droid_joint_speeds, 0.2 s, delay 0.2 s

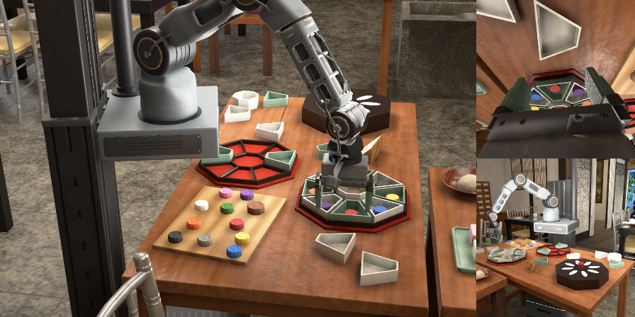R joints 37 50 96 0 34 -113, 447 -289 95, 0 -1 -100, -97 23 0, 94. Torso joints 545. Base. Camera 192 -1629 834, 2 91 -42, 100 -3 -2

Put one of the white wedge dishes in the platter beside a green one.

[0.25, 0.69, -1.43, -0.01, 0.74, -0.28, 0.00, 0.000, 0.000, 0.000, 0.00]
